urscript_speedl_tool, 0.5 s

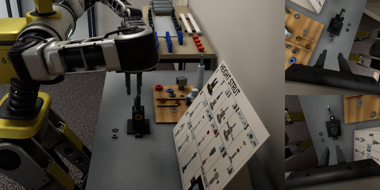R -30 498 988, 0 100 0, 99 0 11, 22. L -37 524 1200, 1 89 -46, -98 -8 -18, 37. Base. Camera 669, 0 46 89, 100 0 0

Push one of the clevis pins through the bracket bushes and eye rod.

speedl(in_tool([0.212, 0.025, 0.054, 0.01, -0.01, -0.41]), a=5) # right
rq_move(205) # right
speedl(in_tool([-0.084, 0.001, -0.135, -0.09, 0.84, 0.31]), a=5) # left
rq_move(170) # left
set_base([0.000, 0.000, 0.000])
